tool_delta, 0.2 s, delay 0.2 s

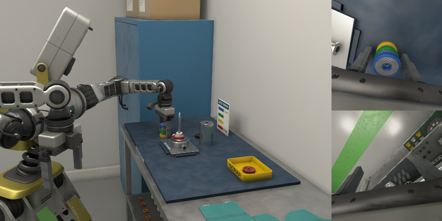R -258 404 826, 0 100 0, 36 0 93, 110. L -4 543 1556, 0 100 0, -43 0 90, 63. Base. Camera 1440, 0 28 96, 100 0 0

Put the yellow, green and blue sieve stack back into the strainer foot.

R500500500 L500500508500500500500 B500500500
